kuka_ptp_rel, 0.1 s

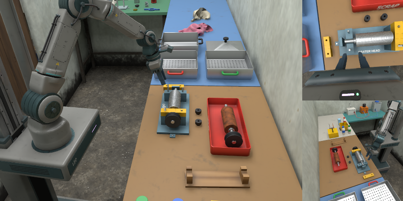R joints -66 32 -16 101 -9 36 55, 430 424 984, 32 3 -95, 9 -100 -1, 36. Torso joints 545. Camera 646 -730 1647, -20 81 -55, 98 20 -5

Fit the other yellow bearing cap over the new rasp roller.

PTP_REL {A1 -1.88, A2 2.14, A3 -0.40, A4 -3.73, A5 -0.44, A6 1.81, A7 2.11}
